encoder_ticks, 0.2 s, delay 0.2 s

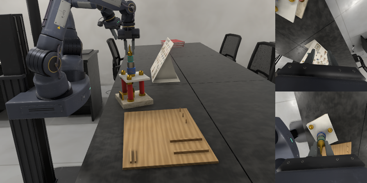R joints -60 44 -25 82 2 71 132, 405 91 277, 0 0 -100, 100 -6 0, 25. L joints -61 -21 -37 123 -57 80 83, 333 319 335, 30 33 -90, -74 67 0, 42. Torso joints 504. Base. Camera 472 -1220 483, -3 95 -31, 100 1 -6
1363,2545,1763,2978,2070,2853,3551,25,1359,1815,1622,3446,1400,2963,2998,42,504,0,0,2048

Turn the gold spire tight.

1331,2557,1709,2976,2105,2856,3741,40,1359,1814,1622,3446,1400,2963,2998,42,504,0,0,2048
